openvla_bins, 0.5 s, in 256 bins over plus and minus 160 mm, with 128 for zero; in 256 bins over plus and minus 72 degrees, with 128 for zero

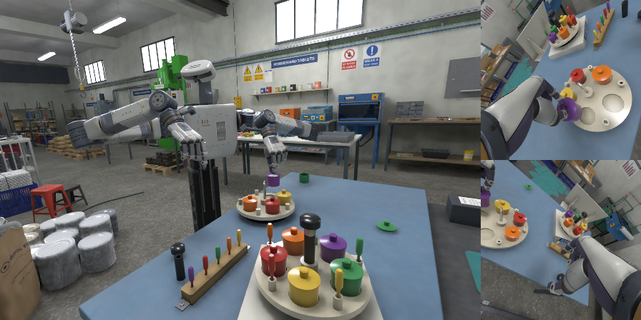R -149 13 751, 5 97 23, 80 10 -60, 47, tips 15 4 124, 15 89 125, 6 43 74, -10 40 66, -22 39 60. L 131 42 929, 6 97 23, -29 -20 94, 4, tips 15 -32 124, 16 -57 126, 7 -45 63, -10 -43 56, -22 -42 51. Base. Camera 416, -5 -97 -23

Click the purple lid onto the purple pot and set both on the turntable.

128 128 128 128 128 128 126 128 128 128 128 128 128 128 128 128 128 128 128 128 128 128 63 161 127 128 134 129 0 128 128 128 128 128 128 128 128 128 128 128 128 128 128 128 128 128 128
